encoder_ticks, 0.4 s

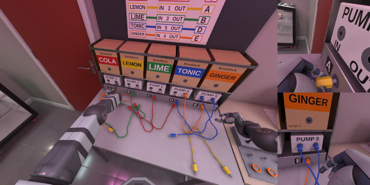R joints 139 112 65 137 75 30 -3, 404 -411 194, 52 37 -77, 57 -82 0, 17, tips 13 19 105, 13 59 105, 6 36 62, -8 34 56. L joints 84 -6 12 31 34 5 86, 765 220 40, 80 -24 -54, -19 -97 16, 0, tips 1 -39 98, 12 -61 105, 6 -38 53, -8 -37 48. Torso joints 814. Base. Head 0 45. Camera 127 3 650, 71 0 -70, 0 -100 0
3627,3321,2786,3606,2900,2384,2013,17,13,19,105,13,59,105,6,36,62,-8,34,56,3008,1983,2187,2399,2434,2110,3022,0,1,-39,98,12,-61,105,6,-38,53,-8,-37,48,814,0,0,2048,2049,2560

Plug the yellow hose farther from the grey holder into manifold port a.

3627,3319,2779,3597,2891,2386,2006,17,13,19,105,13,59,105,6,36,62,-8,34,56,2998,1981,2184,2374,2412,2114,3015,0,18,-69,77,24,-9,71,6,-38,53,-8,-37,47,814,0,0,2047,2049,2560
